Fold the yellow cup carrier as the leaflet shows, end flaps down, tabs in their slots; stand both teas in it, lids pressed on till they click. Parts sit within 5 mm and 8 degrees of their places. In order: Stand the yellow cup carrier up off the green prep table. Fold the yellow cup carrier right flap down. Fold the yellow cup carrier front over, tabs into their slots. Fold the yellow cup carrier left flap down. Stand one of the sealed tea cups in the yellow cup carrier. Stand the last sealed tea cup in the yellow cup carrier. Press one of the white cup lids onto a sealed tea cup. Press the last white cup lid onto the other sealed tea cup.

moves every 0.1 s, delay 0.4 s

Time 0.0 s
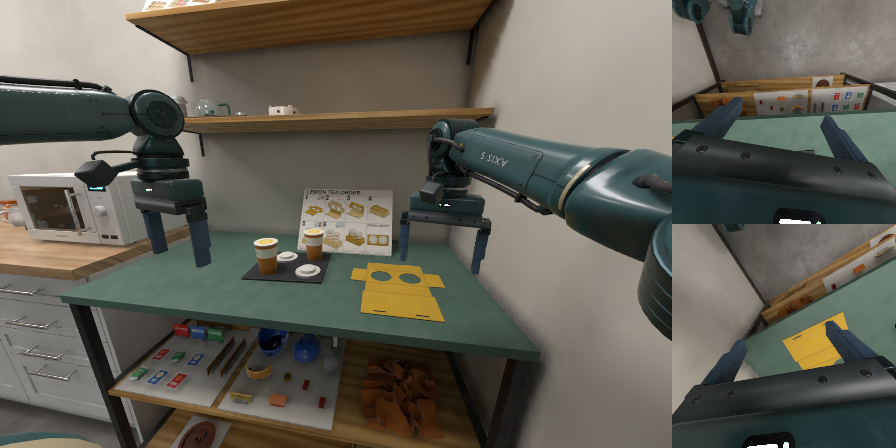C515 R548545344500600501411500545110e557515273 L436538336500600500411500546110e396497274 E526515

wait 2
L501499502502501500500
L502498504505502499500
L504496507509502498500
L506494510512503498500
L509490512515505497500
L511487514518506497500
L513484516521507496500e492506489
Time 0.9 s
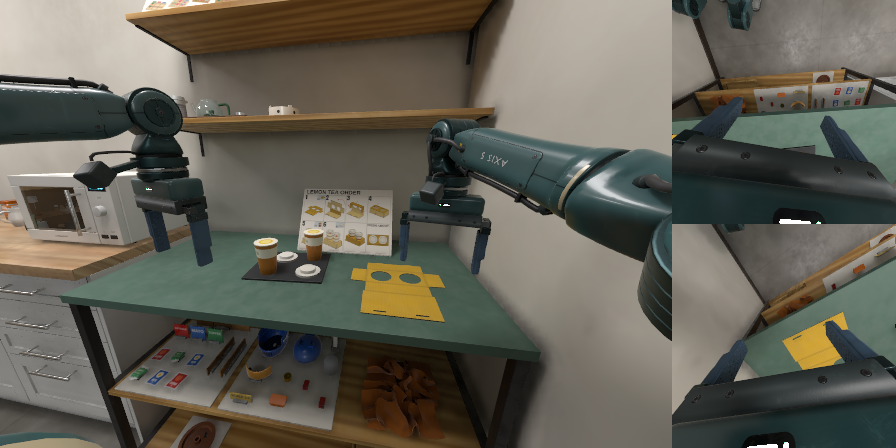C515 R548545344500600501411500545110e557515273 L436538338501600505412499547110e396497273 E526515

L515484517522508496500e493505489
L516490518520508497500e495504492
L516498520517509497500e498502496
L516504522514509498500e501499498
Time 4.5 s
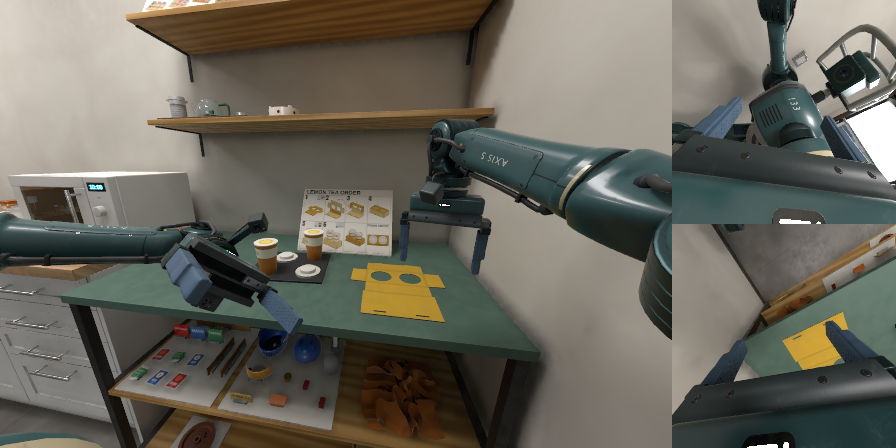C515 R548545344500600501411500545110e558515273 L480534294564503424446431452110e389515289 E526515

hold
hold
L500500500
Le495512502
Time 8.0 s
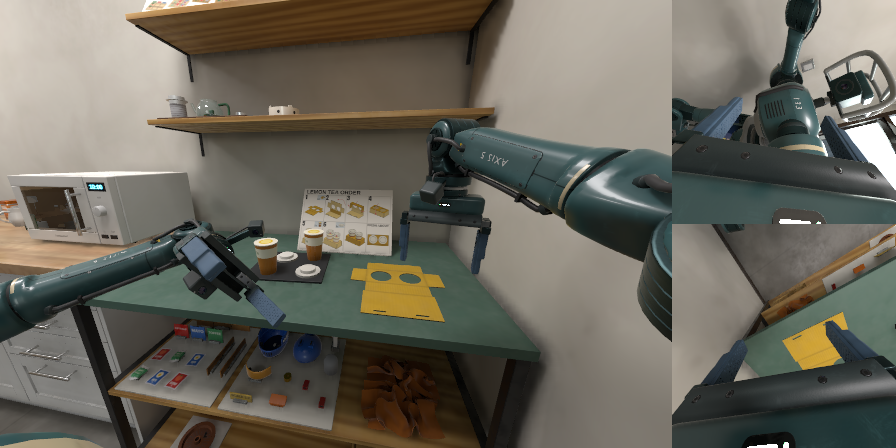C515 R548545344500600501411500545110e557515273 L476537306570506428465416458110e384548295 E526515

L501500525488491509500
L501499525488491509500
L501500525488491509500e503501506
Re500500500 L501500524489492508500e503497505
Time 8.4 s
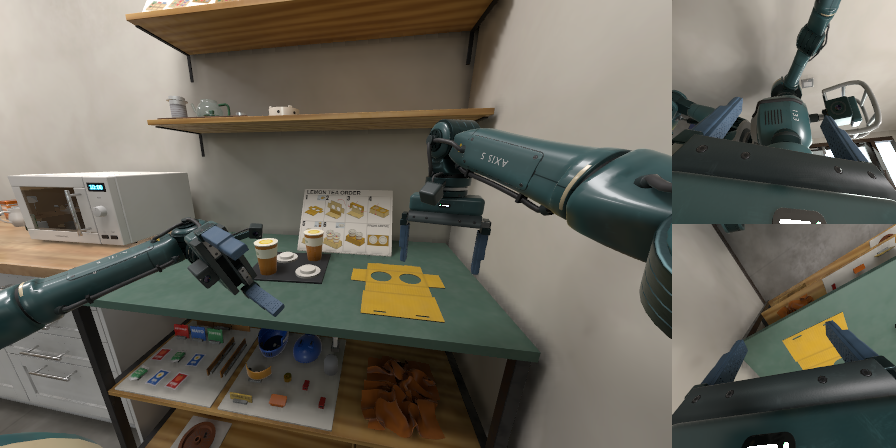C515 R548545344500600501411500545110e558514273 L476537315577506436480408467110e384552296 E526515

L503500525493492504500e503498506
L507501525502493499500e505500509
Re499500500 L511504522509496495500e508499512
L515504514513502492500e512499518
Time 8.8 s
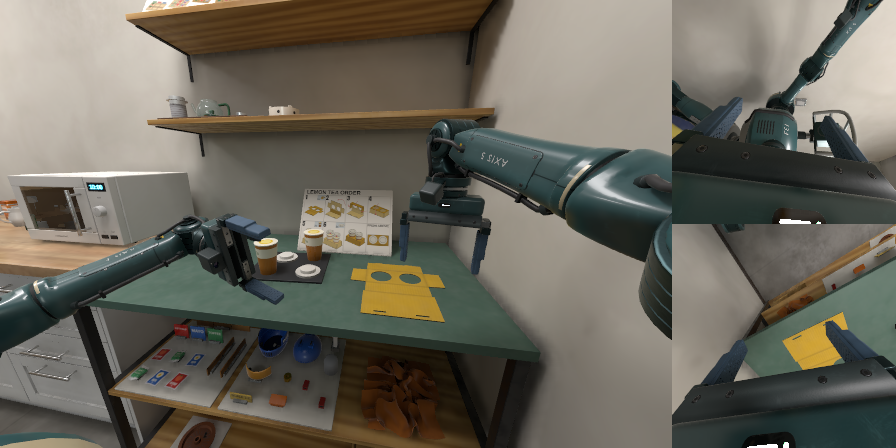C515 R548545344500600501411500545110e558514273 L477537324583506444494402480110e386553299 E526515

L518502504514509492500e518499523
Re503498499 L521501498514513493500e522494525
Re502500500 L522500495514514494500e523490524
Re500502500 L520499494514514495500e523486522
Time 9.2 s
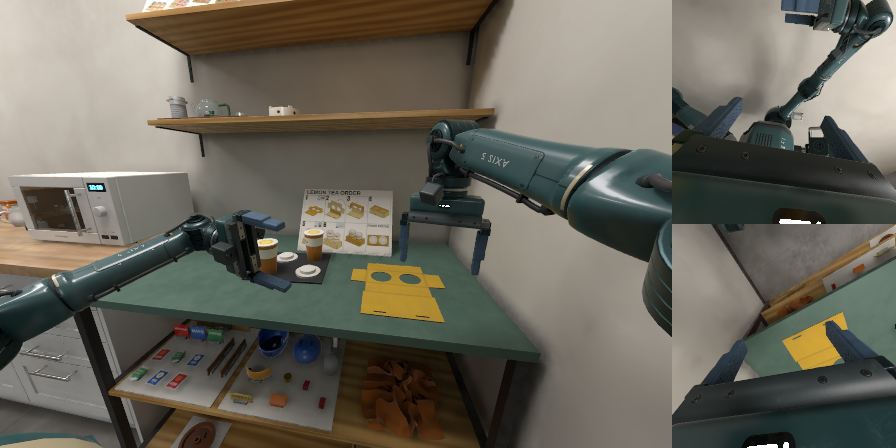C515 R548545344500600501411500545110e558515273 L480538336588506454497402482110e389552302 E526515

L518498494514513496500e523483519
L516497494514512497500e522479516
Re499500500 L514497495513511498500e520478513
L512496496513511498500e519477510
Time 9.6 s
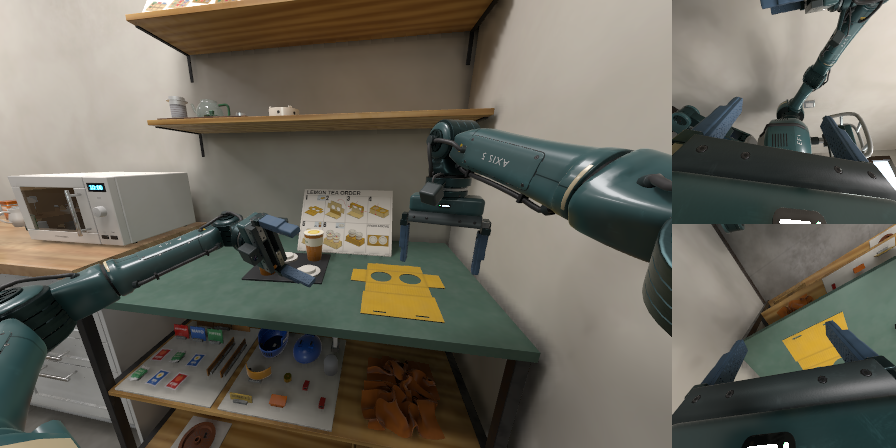C515 R548545344500600501411500545110e558515273 L488538336580507441482408464110e397550312 E526515

L511496496513510499500e518477508
L508496497512508500500e516476505
L506495498511507500500e514475502
L504495498510507500500e513478501
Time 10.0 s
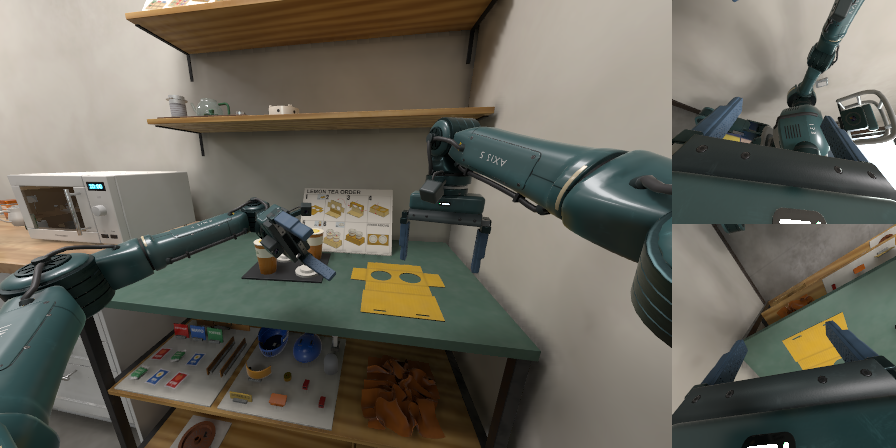C515 R548544344500600501411500545110e557515273 L494537334570515430470417452110e407541319 E526515

L503495499509506500500e511480500
L502495500508505500500e510482499
L501495500507504500500e507485498
L500497500506503501500e506488498
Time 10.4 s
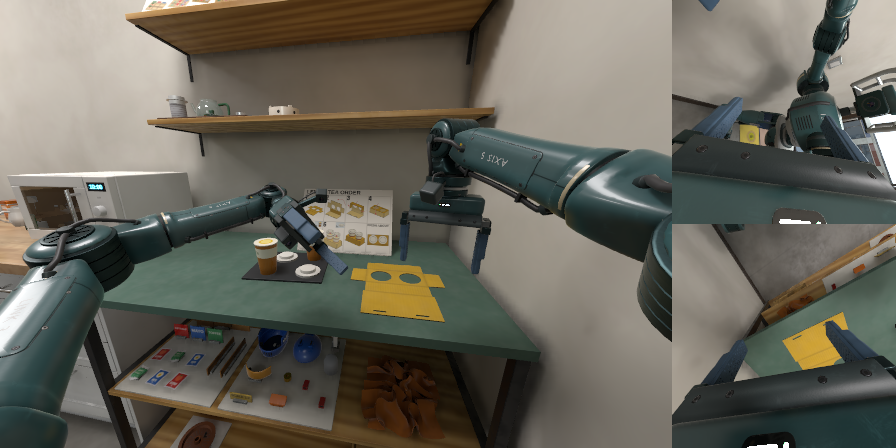C515 R548545344500600501411500545110e557515273 L498535333560527425462428443110e414531322 E526515

L500497500505502501500
L500497500504502500500
L500499500502501500500e502494499
L500500500
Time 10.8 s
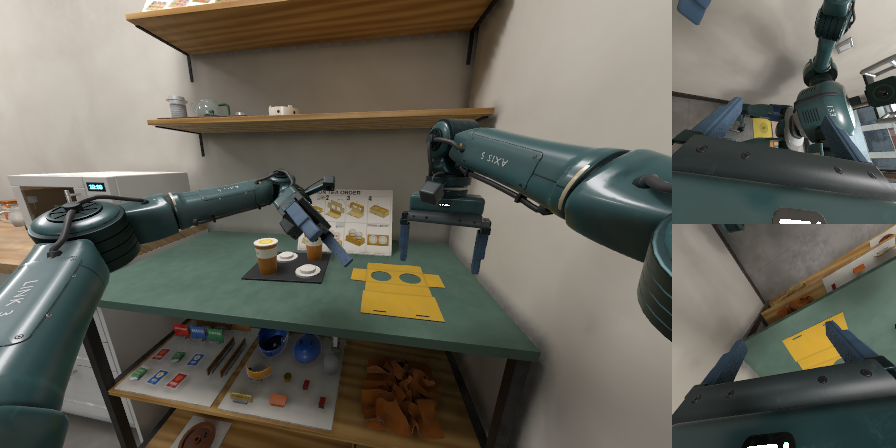C515 R548545344500600501411500545110e558515273 L500533332554538424456436437110e418523321 E526515

hold
hold
hold
B501502501
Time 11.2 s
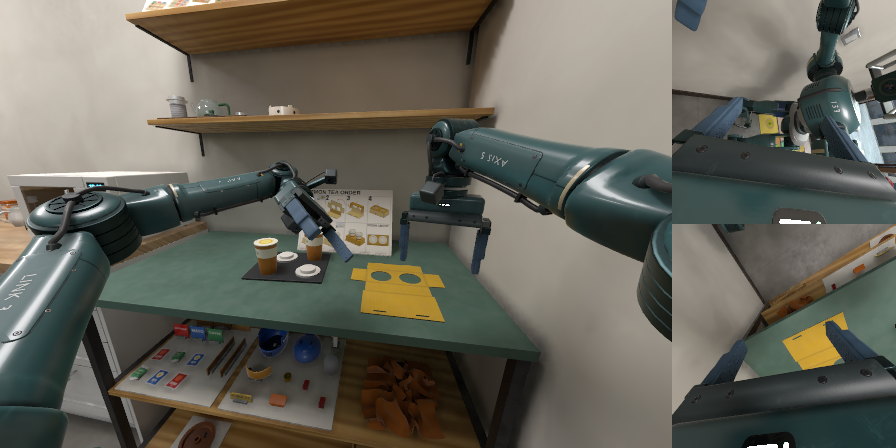C515 R548545344500600501411500545110e558515273 L500532332551542425454440434110e420520321 E526515

B504505503
B507510506
B511514509
B513518512
B516521514
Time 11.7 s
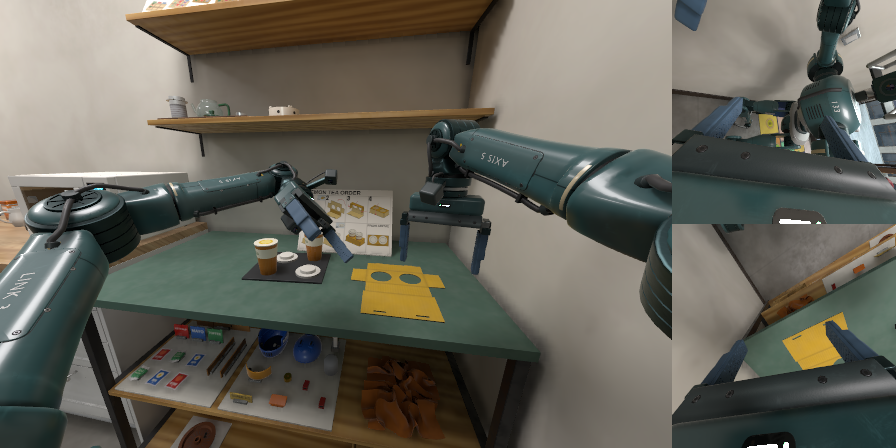C515 R548545344500600501411500545110e558515273 L500532332551542425454440434110e419520321 E526515

B518525516
B520528518
B522531520
B524534522
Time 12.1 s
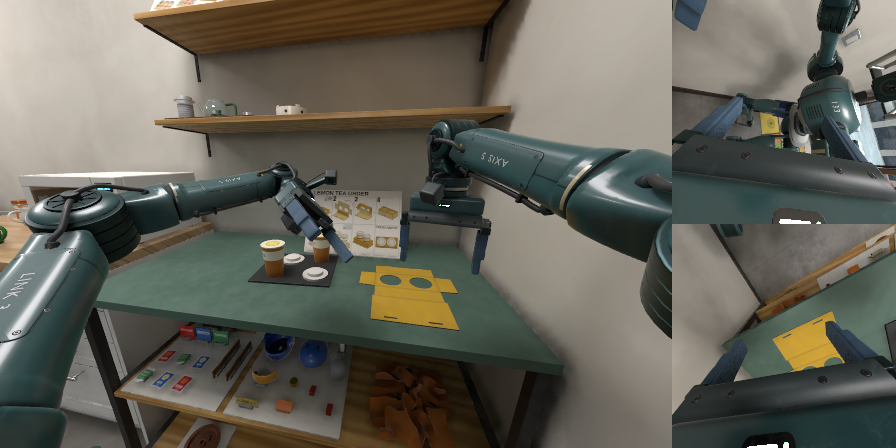C515 R548545344500600501411500545110e558515273 L500532332551542425454440434110e419520320 E526515

B526536523
B527537524
B527538525
B528539525
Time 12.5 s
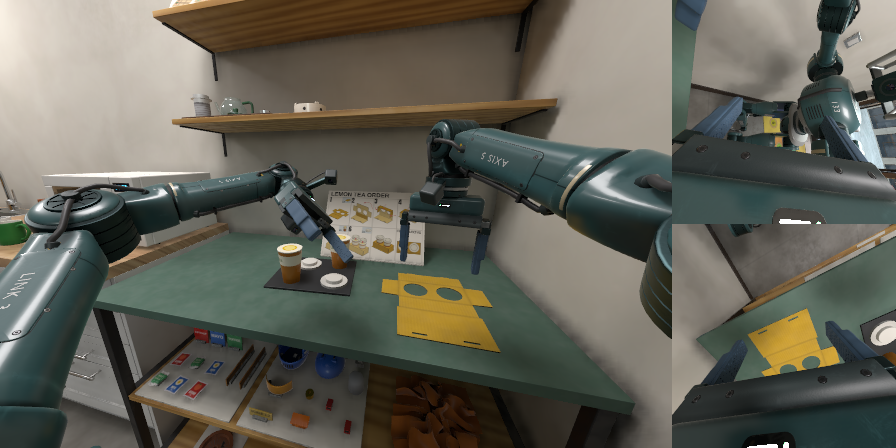C515 R548545344500600501411500545110e558515273 L500532332551542425454440434110e419520321 E526515

B528539525
B528539525
B527538525
B526537524
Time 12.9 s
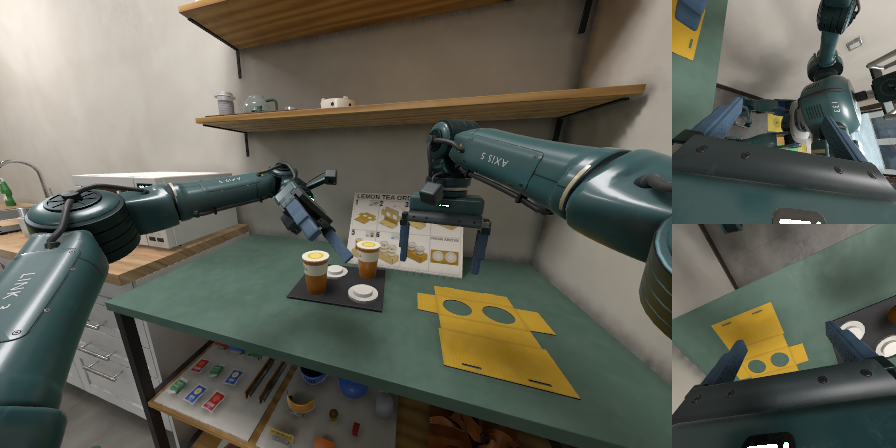C515 R548545344500600501411500545110e557515273 L500532332551542425454440434110e419520321 E526515

B525535523
B524533521
B522531520
B520528518
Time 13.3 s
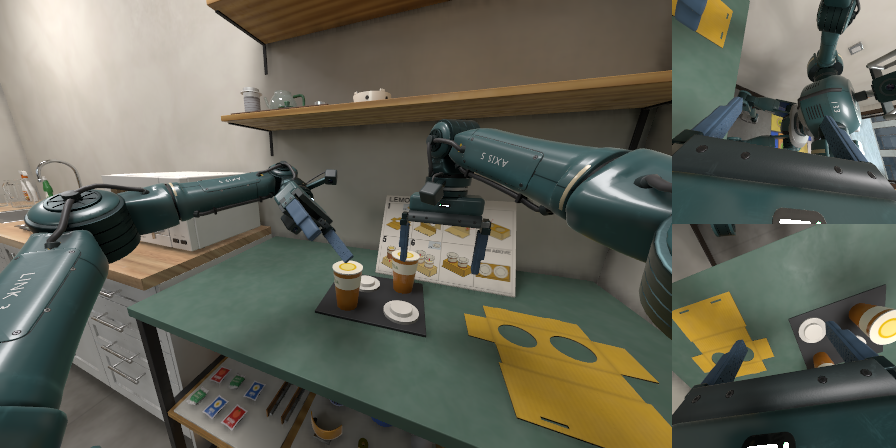C515 R548545344500600501411500545110e556515276 L500532332551542425454440434110e417520322 E526515

B518524516
B516521514
B513518511
B510514508
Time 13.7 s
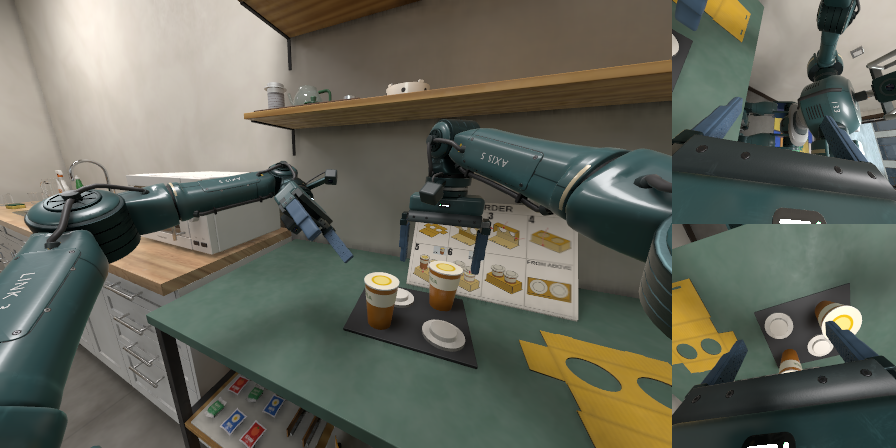C515 R548545344500600500411500545110e558515273 L500532332552542425454440434110e419520320 E526515

B507509506
B504505504
hold
hold
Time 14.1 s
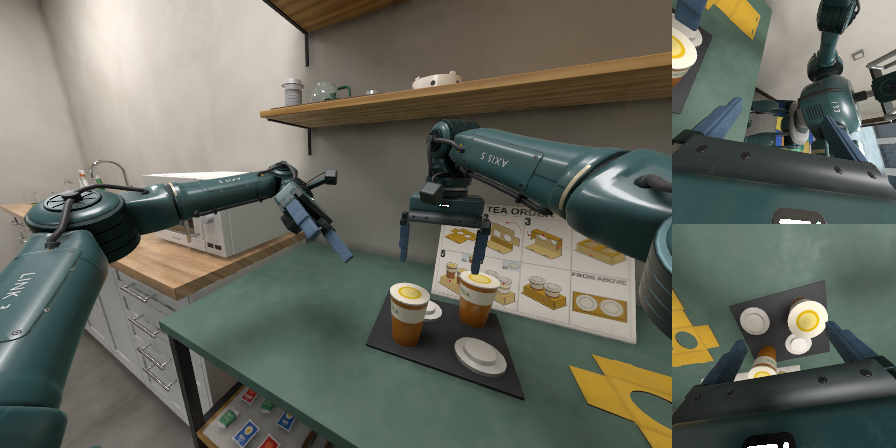C515 R548545344500600500411500545110e557515274 L500532332552542425454440434110e419520321 E526515

hold
hold
hold
E494502
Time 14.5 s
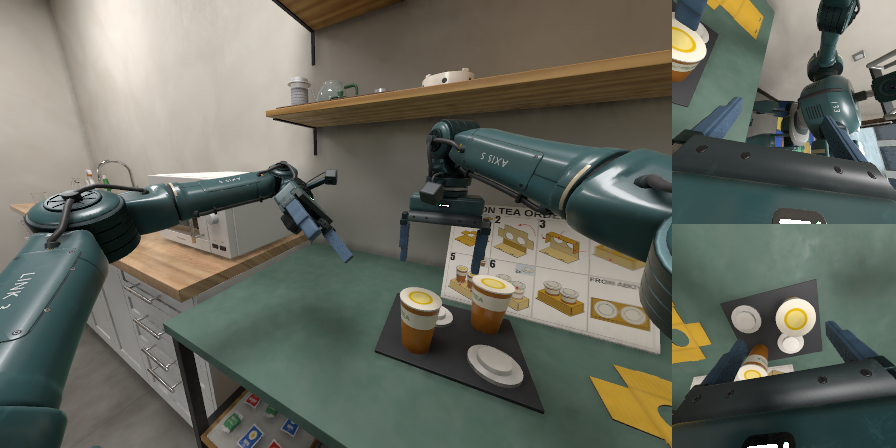C515 R548545344500600500411500545110e558515273 L500532332551542425454440434110e420520320 E526515

E474509
E442520
E408532
E380542
E363548
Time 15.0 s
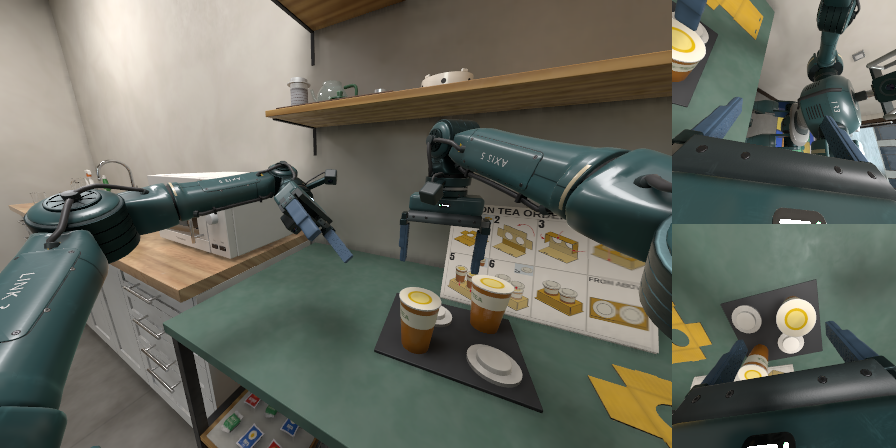C515 R548545344500600501411500545110e558515273 L500532332552542425454440434110e419520320 E526515

E360549
E371546
E395537
E430525
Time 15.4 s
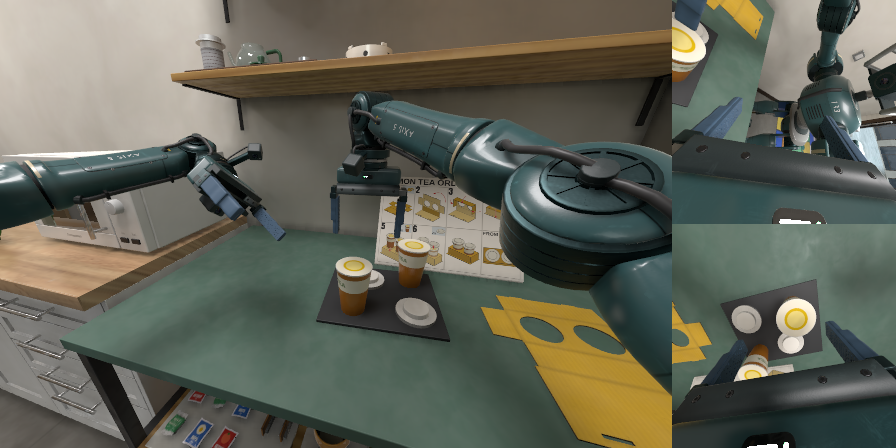C521 R507542353500600501401500514110e539512290 L465529327573542446478440423110e393517290 E507522

hold
hold
hold
hold
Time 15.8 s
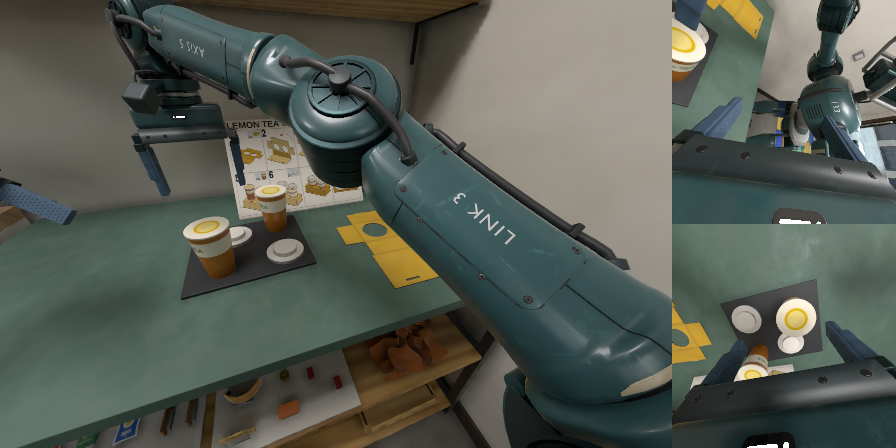C533 R437537339500600500409500458110e498507302 L416525294590542494523440423110e375512224 E475533

hold
hold
R501500501500501500460 L501500501500500500460
R505502505500506500460 L505498505500500500460
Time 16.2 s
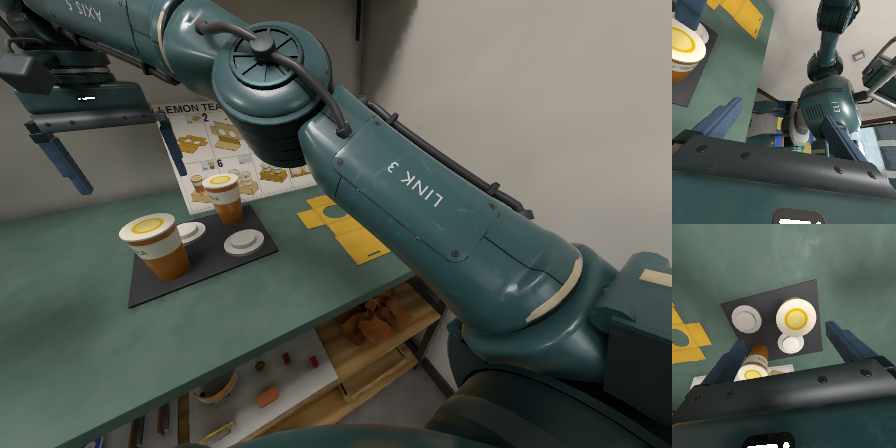C535 R423536330500600500415500447110e489506302 L408524283590542505532440427110e377511208 E468536

R512505511500514500460 L510495510500500500460
R522509521500525500460 L519491520500500500460
R530513528500535500460 L527487528500500500460
R535515532500540500466 L532485532500500500460e512486528
R536515533500542500500 L533484533500500500464e515485529
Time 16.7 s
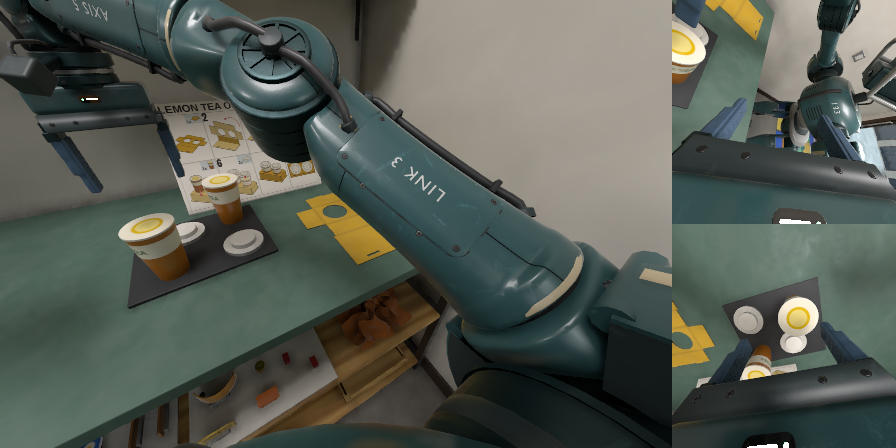C535 R425537331500600501412500452092e490505303 L410523284590542505532440427094e377511209 E468536

R535514532500541500500 L533484533e516489530
R536515532500542500500 L533485533501499500500e518489531
R537516532500542500500 L533485534
R537517531500542500500 L533484534
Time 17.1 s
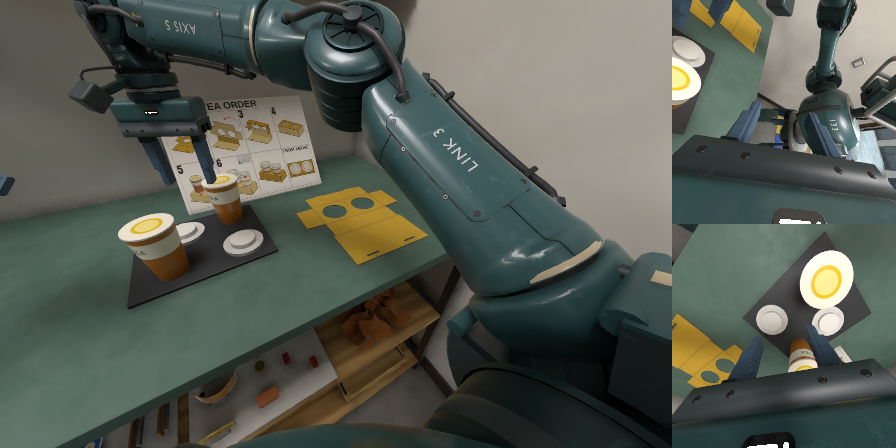C535 R438543343500600501400500503056e505501315 L421518296590542505532440427058e380507218 E468536

R537518530500542500500 L533484534
R538520529500542500500e531509516 L533485534
R539520528500541500500e532512516 L533485533
R538521527500540500500e531515515 L531486530
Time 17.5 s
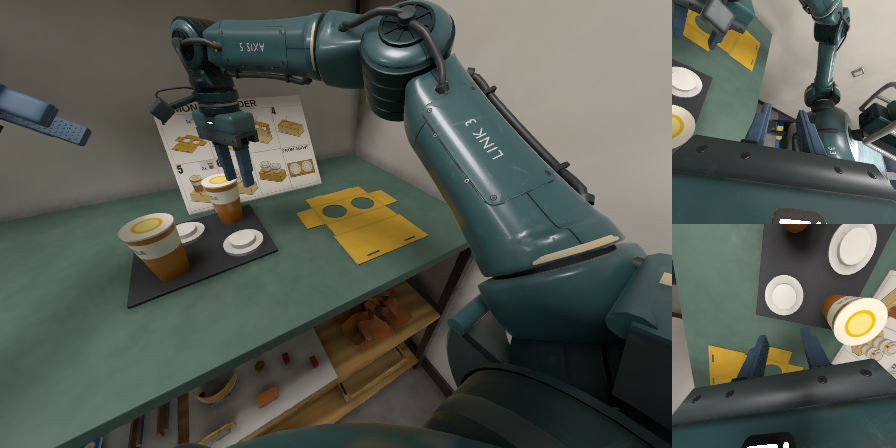C535 R453549357500600500420500560045e518500322 L435511310590543505533440427035e388502232 E468536

R538522525500539500500e529514512 L522490522
R538523524500538499500e529517510 L513494513
R539524524500539499500 L506496506
R539525523500539500500e527516507 L503498503
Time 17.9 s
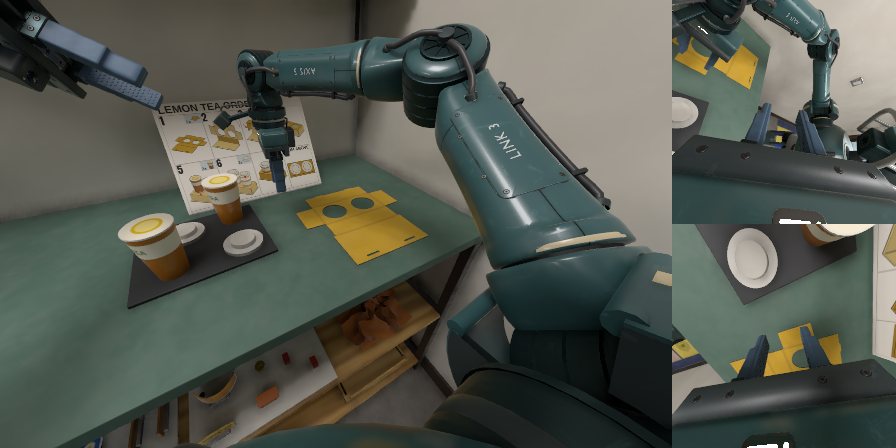C535 R470558369500600500471500596045e532503328 L450504324590543505533440427035e401500247 E468536

R540525522501539500500e527517507
R540525522501539499500
R539524522500538500500e521518505
R536523521500536500500
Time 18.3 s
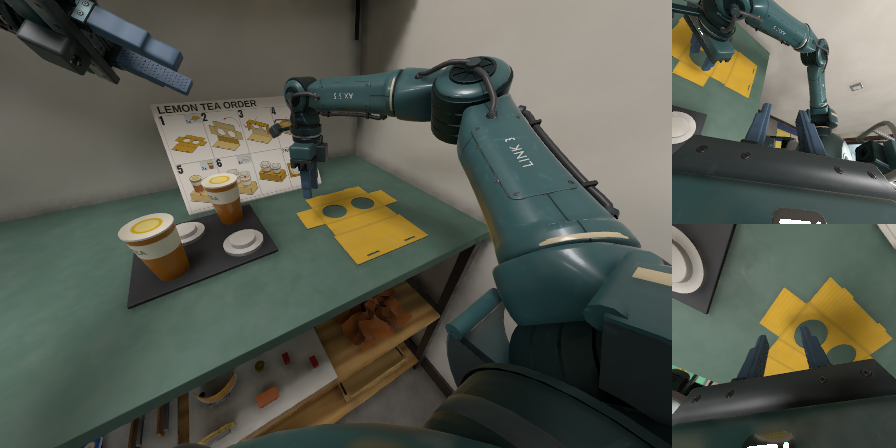C535 R486568380500600500528500596045e544510333 L455502330590542506533440427035e409501255 E468536

R528518516500527500500
R517511509501518500500
R508504504501509500500
R503501502
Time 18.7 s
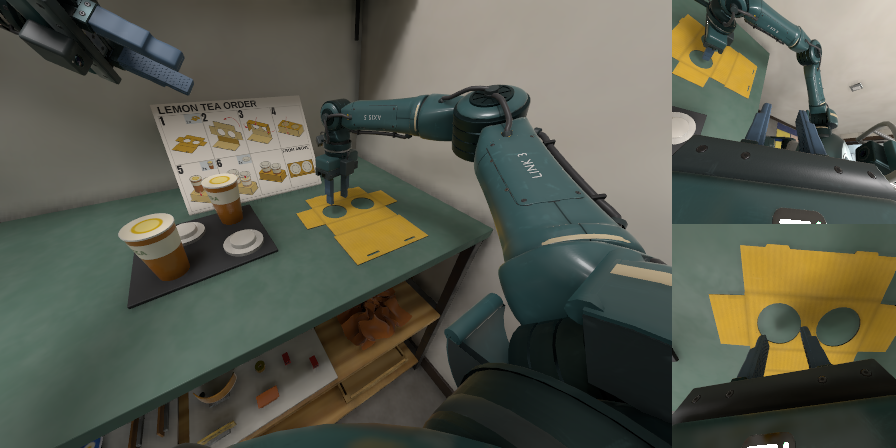C535 R504579389500600500576501565045e555517335 L455502330590542506533440427035e409501255 E468536

hold
hold
hold
R499505501
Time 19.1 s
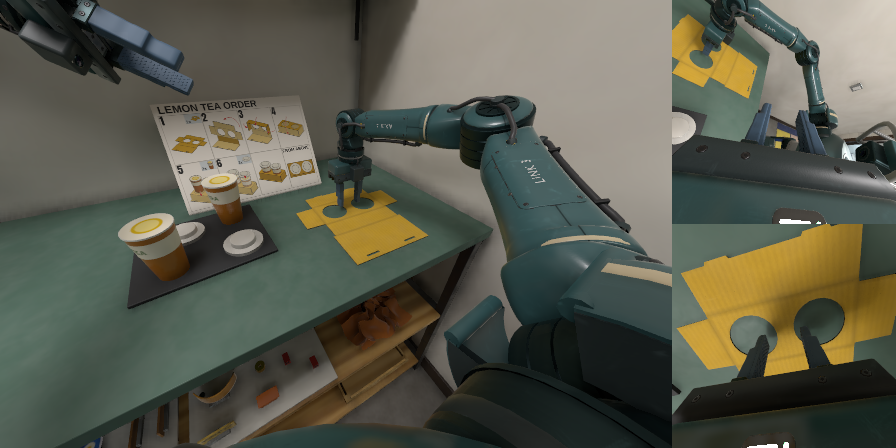C535 R510583393499600500589500546045e559521336 L455502330590542506533440427035e409501255 E468536

R499510502
R499511502
R499510501
R500507500
R500505500500500500460
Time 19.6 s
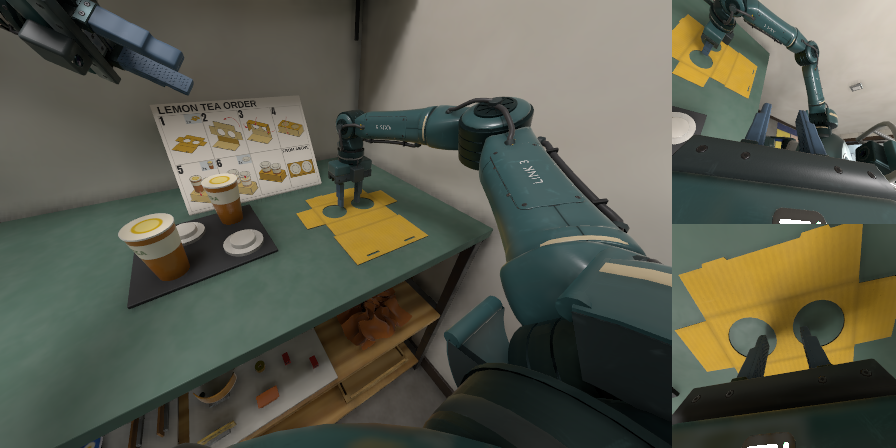C535 R510584393500600500589500546045e558521336 L455502330590542506533440427035e409501255 E468536

R500505500499500499460
R500505500499500499460
R501505500500500500467
R502505500500500500500
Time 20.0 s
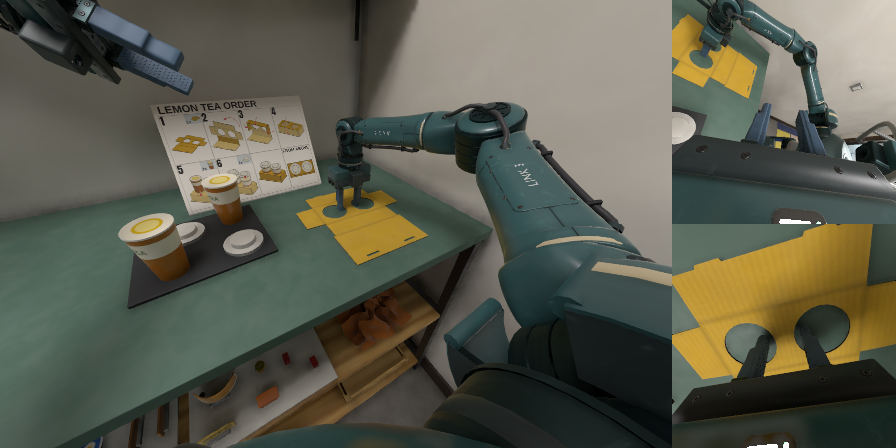C535 R510587394499600501589500546045e558523337 L455502330590542506533440427035e409501255 E468536

hold
R502504500
R502498500502500501500
R501491499504500502500
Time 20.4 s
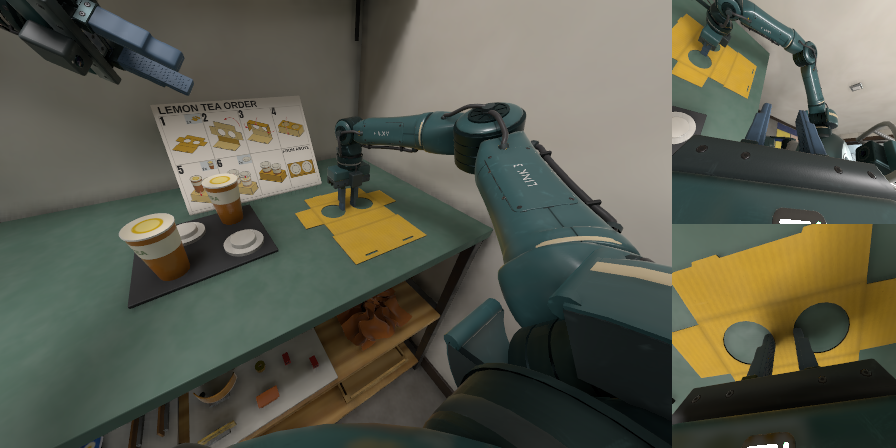C535 R509587394499600501588500547027e558523337 L455502330590542506533440427035e409501255 E468536

R495484495506500503500
R488481488508501504500
R482479481510501505500 L499502501
R477476474511501506500 L499505502
R473473468513502507500 L498510503
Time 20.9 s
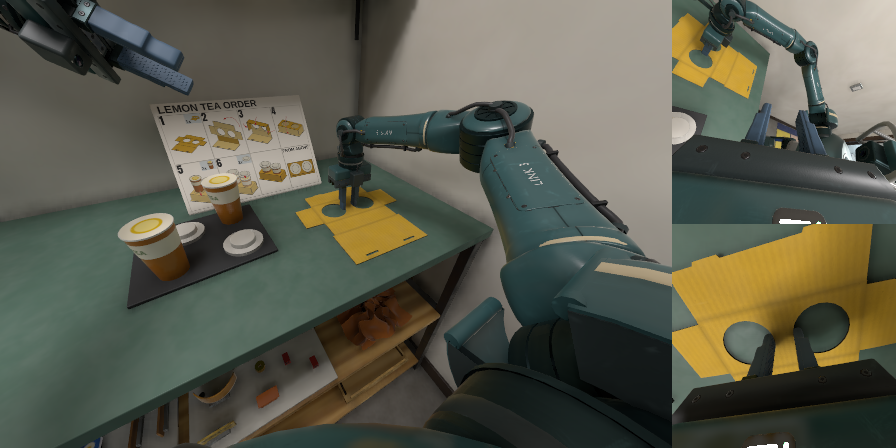C535 R510586393498600503588500547027e560522336 L455502330590542506533440427035e409501255 E468536

R470470463515502508500 L497515505
R469469458516502508500e509480488 L497520507
R468469454516502509500e503477488 L496524509
R469470452516502508500 L495526509
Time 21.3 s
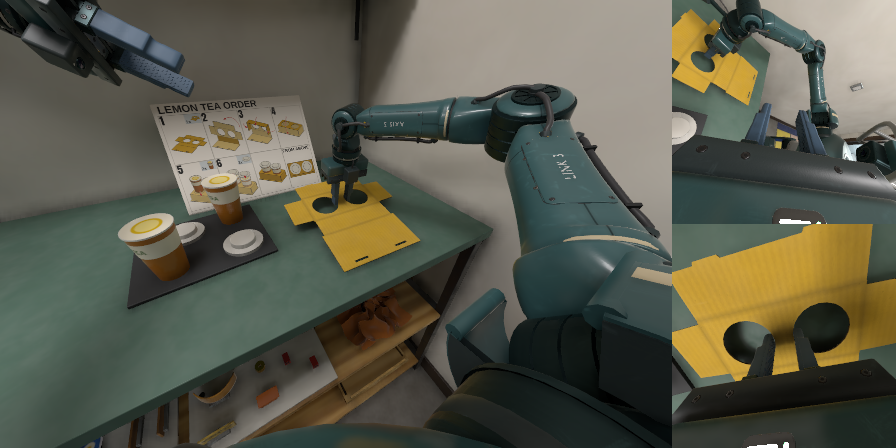C535 R502577386491598518589500545027e568516332 L455503330590542506533440427035e409501255 E468536

R472471453517501508500 L495529510
R486474464516501508500 L495529510
R500476476515500508500 L496528511
R507479484513500507500 L497525510
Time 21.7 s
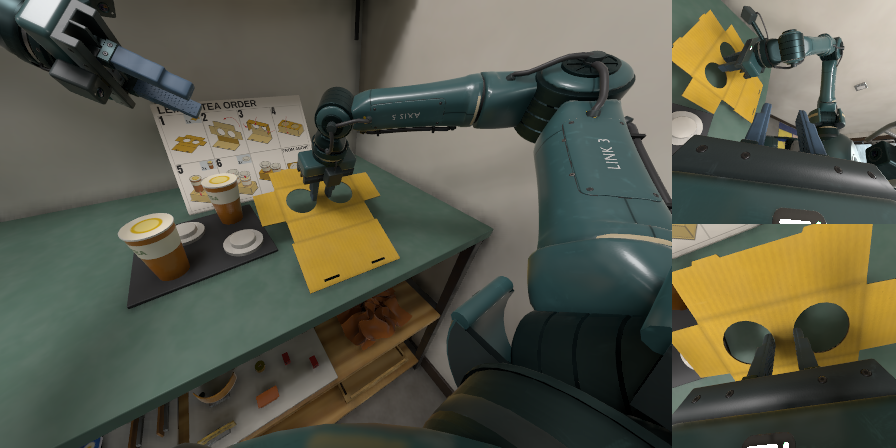C535 R491565371483591538590499543027e572508327 L454509332590542506533440427035e408505257 E468536

R507482485512500506500 L497523508e504510508
R506486487510500504500e507494493 L496518506e505508507
R505490490507500503500e505494494 L498513505
R503495495504500502500 L499507503500500500500
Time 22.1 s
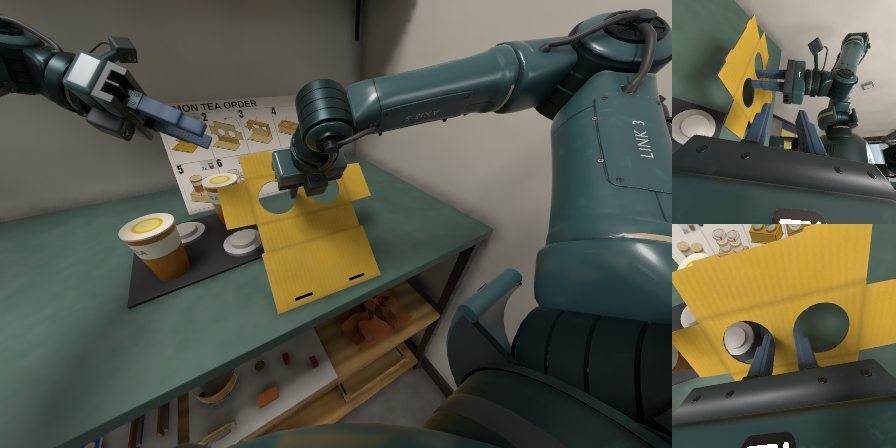C535 R483552352472573562591500541027e572501323 L451523337591542506533440427035e408512261 E468536

hold
L500501500
L500500500
hold
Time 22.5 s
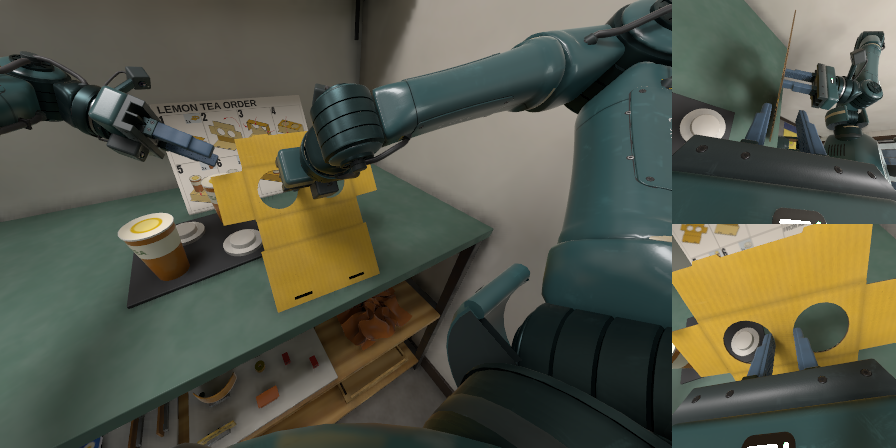C535 R485546346467561572591500542027e576499320 L450531340591542506533440427035e409516263 E468536

L503502499500501501500
L509505496500502502500
L516509495499503504483
L521514495497505507500
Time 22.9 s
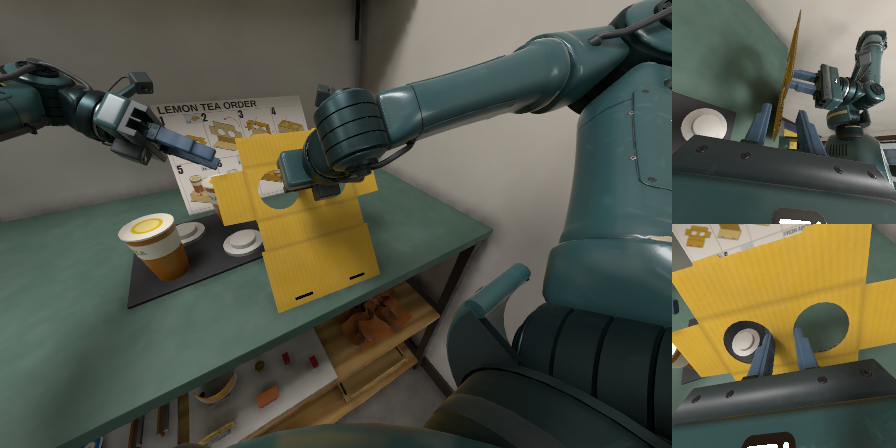C535 R486546346467560573591500541027e576499320 L450532341591542506533440427035e409516263 E468536

L526518495496506508500
R500500500 L529521496496507509500
L525519496497506508500
L519514497498505506500
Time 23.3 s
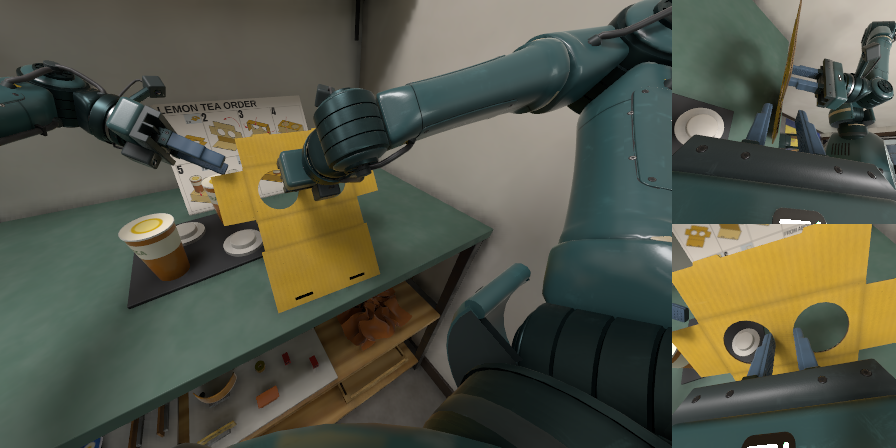C535 R486546346467560573591500541027e576499320 L455535339589546502533440427029e409515263 E468536

L510507498499503503482
L504503499499501501500
hold
hold
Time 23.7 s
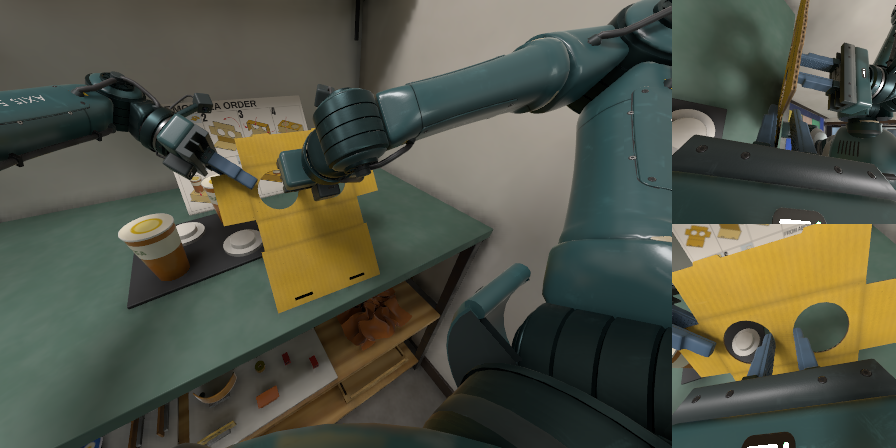C535 R485546346467560573591500541027e576499320 L466543337582556491533441427018e416515267 E468536

hold
hold
R500501501499501500513
hold
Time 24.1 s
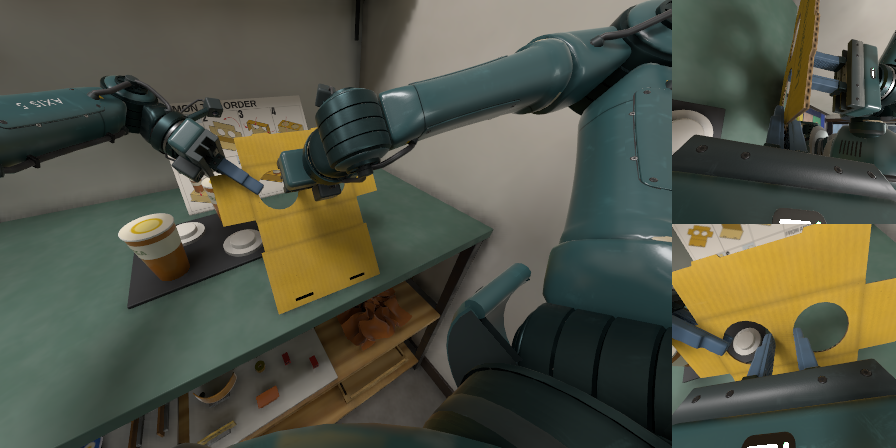C535 R485545346466560572591500542027e577500320 L467544337581558490533440427003e418515268 E468536

hold
R500500501500501499500
R501498498
R503494492
R508497487497499502460
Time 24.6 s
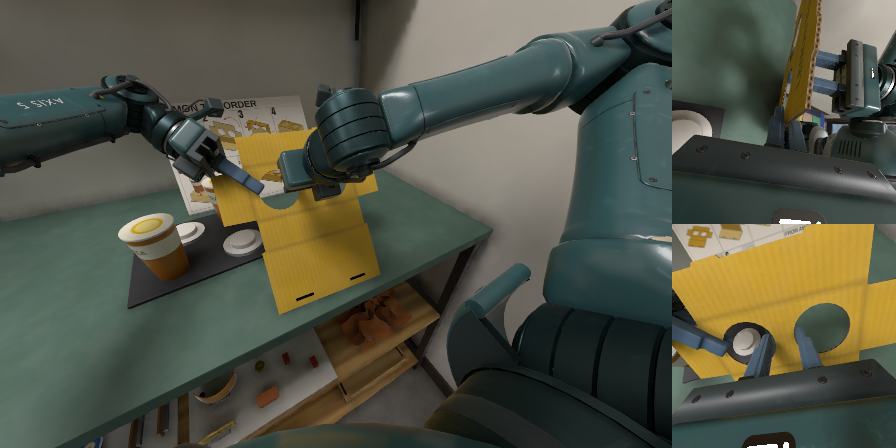C535 R486545346466560573591501542033e577500320 L468544337581558489533440427003e418515268 E468536

R515506484492496505500
R524519484485494507500
R530529484478493509500
R533535484475491510500
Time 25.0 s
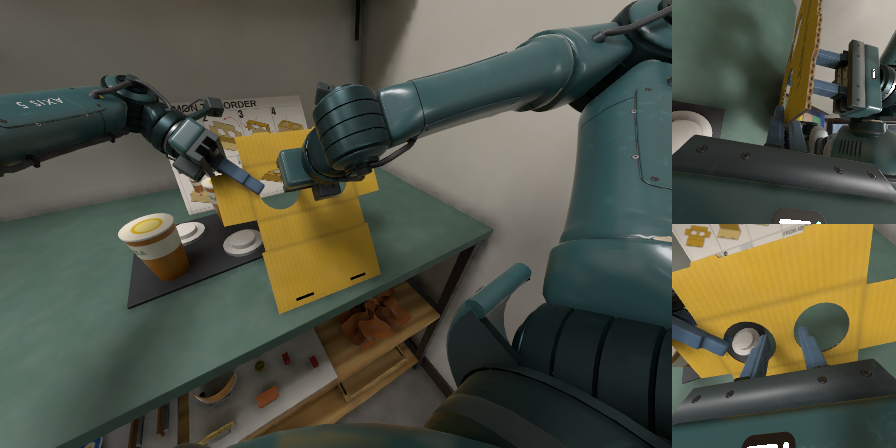C535 R486544345467560573591500541040e577499319 L468544337581558489533440427003e418515268 E468536

R533537483474490511500
R533536483474491511500
R532533484476492511500
R527528486479493509500
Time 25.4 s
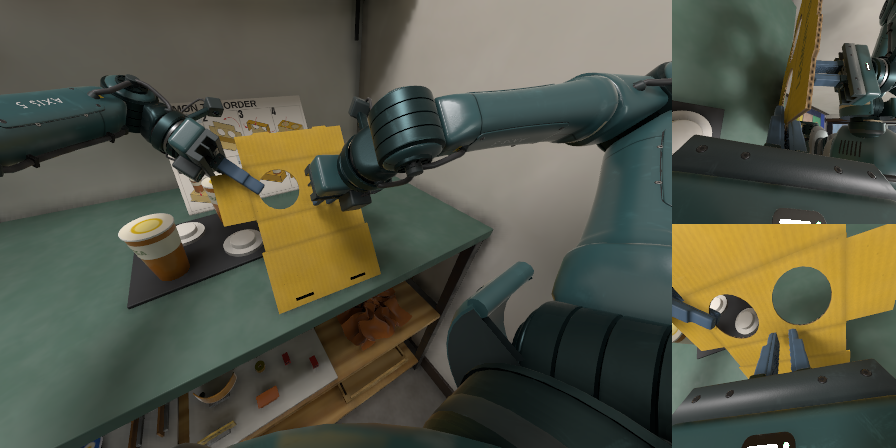C535 R494550339458568560588514546015e594515316 L468544337581558489533440427003e418515268 E468536

R519518490485495506500
R511510495492497503500
R505505498497499501500
hold
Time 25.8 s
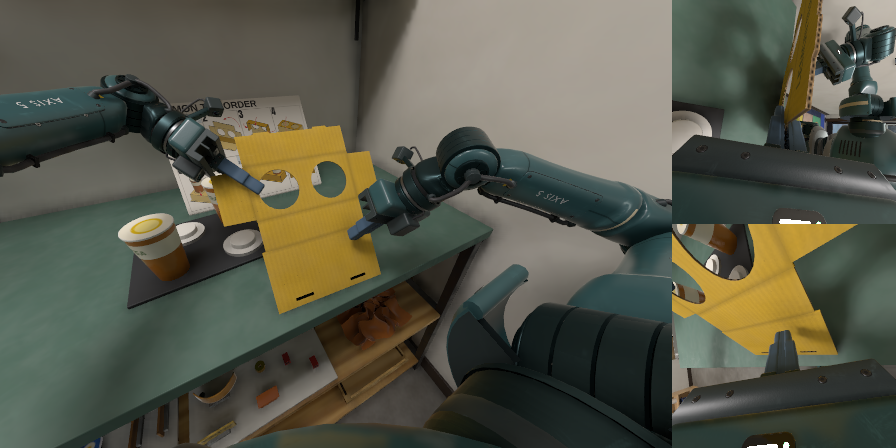C535 R509567330438575521575549545000e612549300 L468544337581558489533440427003e418515268 E468536

hold
hold
R498504505
R496508509 L500500501
